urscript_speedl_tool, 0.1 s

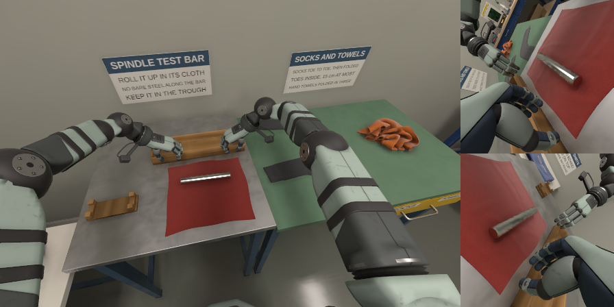R 10 535 508, -5 99 12, -98 -2 -22, 23, tips 13 21 105, 18 57 105, 3 57 105, -10 57 102. L -215 533 464, 0 99 15, -99 2 -14, 43, tips 13 -11 104, 18 -67 106, 4 -67 105, -10 -67 103. Base. Camera 1462, 0 74 67, 100 0 0

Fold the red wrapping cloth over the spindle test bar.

speedl(in_tool([0.017, 0.022, 0.109, 0.01, -0.07, -0.10]), a=5) # right
rq_move(181) # right
set_thumb([0.000, 0.000, 0.000]) # right
set_index([0.000, 0.000, 0.000]) # right
set_middle([0.000, 0.000, 0.000]) # right
set_ring([0.000, 0.000, 0.000]) # right
speedl(in_tool([0.027, -0.008, 0.095, -0.01, -0.01, -0.10]), a=5) # left
rq_move(156) # left
set_thumb([0.009, -0.043, 0.000]) # left
set_index([0.000, 0.000, 0.000]) # left
set_middle([0.000, 0.000, 0.000]) # left
set_ring([0.000, 0.000, 0.000]) # left
set_base([0.000, 0.000, 0.00])
